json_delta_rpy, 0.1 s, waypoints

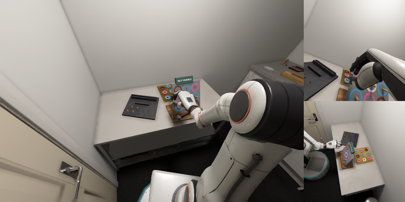R 637 79 208, 53 36 -76, 77 16 62, 16, tips 21 48 176, 34 85 178, 9 85 178, -14 57 94, -30 55 84. Base. Head 8 45. Camera 22 167 799, 71 10 -70, 13 -99 0

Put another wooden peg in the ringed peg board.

{"arm": {"position": {"x": -3.5, "y": 100.4, "z": -20.0}, "rotation": {"roll": -5.0, "pitch": 14.6, "yaw": 1.3}, "thumb": {"thumb_x": 0.1, "thumb_y": 0.1, "thumb_z": 0.0}, "ring": {"ring_x": -0.1, "ring_y": 0.5, "ring_z": -0.3}, "little": {"little_x": 0.3, "little_y": 0.3, "little_z": -0.6}}, "base": {"forward": 0.5, "left": 0.1, "turn_left": 0.0}}
